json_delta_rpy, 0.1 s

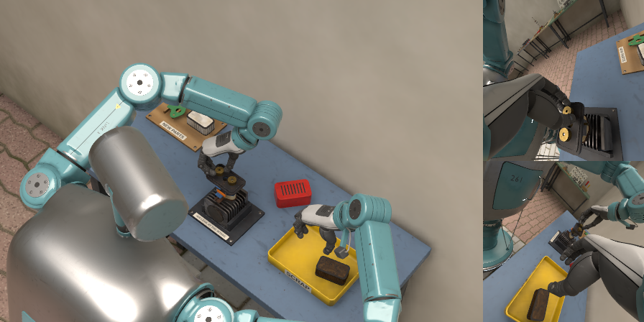R 438 -227 182, 0 0 -100, -1 100 0, 53, tips 15 13 125, 21 81 125, 4 80 126. L 457 76 169, 0 0 -100, 63 -77 0, 17, tips 15 -28 124, 21 -61 125, 4 -59 126. Base. Camera -411 -739 1680, 48 41 -78, 66 -75 1

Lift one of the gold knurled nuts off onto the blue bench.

{"left": {"position": {"x": -1.0, "y": 0.0, "z": 0.3}, "rotation": {"roll": 0.0, "pitch": 0.0, "yaw": 9.7}, "grip": 0.14, "index": {"index_x": 0.0, "index_y": 1.8, "index_z": 0.0}, "middle": {"middle_x": 0.0, "middle_y": -1.9, "middle_z": -0.3}}}
